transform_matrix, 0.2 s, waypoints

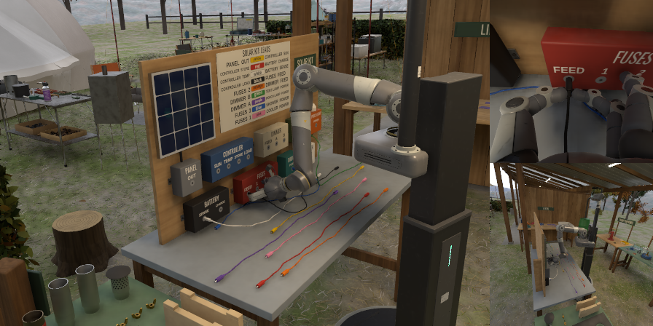R 581 302 53, 86 26 -45, 29 -96 0, 7, tips 0 -19 159, 30 95 176, 0 11 161, -30 95 176. Base. Camera -924 1364 851, 78 -53 -33, -57 -82 -4
matrix: 0.431 0.288 0.855 0.581 0.131 -0.958 0.257 0.302 0.893 0.001 -0.450 0.053; gripper: 0.007; thumb: 0.000 -0.019 0.159; index: 0.030 0.095 0.176; middle: 0.000 0.011 0.161; ring: -0.030 0.095 0.176
base: 0.000 0.000 0.000

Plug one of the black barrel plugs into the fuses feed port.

matrix: 0.433 0.285 0.855 0.582 0.129 -0.959 0.254 0.301 0.892 0.000 -0.452 0.054; gripper: 0.020; thumb: 0.000 -0.026 0.159; index: 0.030 0.104 0.172; middle: 0.000 0.021 0.161; ring: -0.030 0.103 0.172
